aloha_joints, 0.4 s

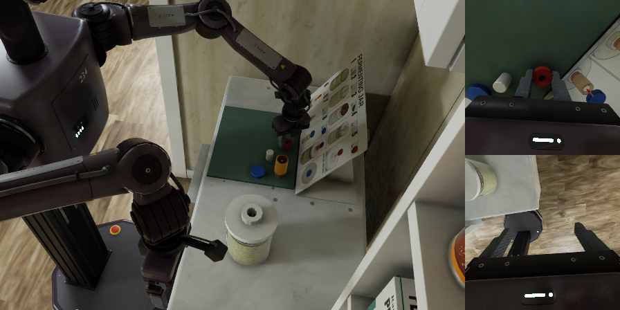R joints 156 45 -142 108 -80 39 135, 446 -295 366, 0 0 -100, 0 -100 0, 110. L joints 89 33 -124 53 -60 19 -120, 596 348 39, -1 0 -100, 83 56 -1, 32. Torso joints 816. Base. Camera 607 -571 1095, -13 61 -78, 97 24 2
[1.547, 0.573, -2.172, 0.926, -1.046, 0.339, -2.096, 0.29, 2.715, 0.788, -2.487, 1.880, -1.397, 0.681, 2.363, 1.00, 0.816, 0.000, 0.000, 0.000]

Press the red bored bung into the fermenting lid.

[1.650, 0.613, -2.146, 1.046, -1.132, 0.315, -2.062, 0.01, 2.716, 0.789, -2.487, 1.881, -1.397, 0.681, 2.363, 1.00, 0.816, 0.000, 0.000, 0.000]
